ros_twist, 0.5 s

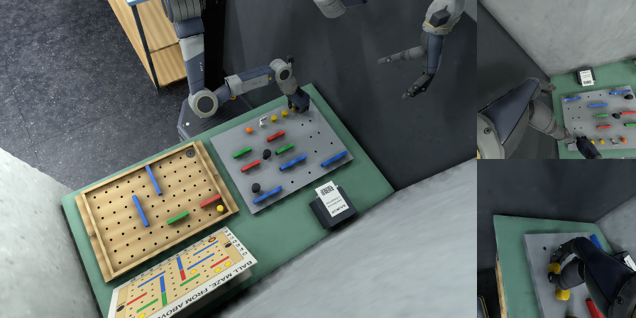R 426 90 41, 0 0 -100, 81 58 0, 20, tips 15 28 124, 24 63 125, 6 63 125, -10 41 66, -21 39 60. L 648 97 464, -30 -29 -91, -93 -13 34, 96, tips 15 12 123, 21 -106 124, 4 -106 125, -13 -107 122, -28 -104 102. Base. Camera 736 -574 1035, -25 29 -92, 62 78 8

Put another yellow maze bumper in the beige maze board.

right_twist: {linear: {x: 0.000, y: -0.001, z: 0.005}, angular: {x: 0.00, y: 0.00, z: 0.00}}
right_gripper: {position: 0.002}
right_thumb: {thumb_x: 0.002, thumb_y: 0.015, thumb_z: -0.005}
right_index: {index_x: -0.001, index_y: -0.009, index_z: -0.003}
right_middle: {middle_x: 0.000, middle_y: -0.006, middle_z: -0.003}
right_ring: {ring_x: 0.000, ring_y: 0.000, ring_z: -0.003}
right_little: {little_x: 0.001, little_y: 0.000, little_z: -0.003}
left_twist: {linear: {x: 0.000, y: 0.000, z: 0.000}, angular: {x: 0.00, y: 0.00, z: 0.00}}
left_gripper: {position: 0.096}
left_thumb: {thumb_x: 0.000, thumb_y: 0.000, thumb_z: 0.000}
left_index: {index_x: 0.000, index_y: 0.000, index_z: 0.000}
left_middle: {middle_x: 0.000, middle_y: 0.000, middle_z: 0.000}
left_ring: {ring_x: 0.000, ring_y: 0.000, ring_z: 0.000}
left_little: {little_x: 0.000, little_y: 0.000, little_z: 0.000}
cmd_vel: {linear: {x: 0.000, y: 0.000}, angular: {z: 0.000}}
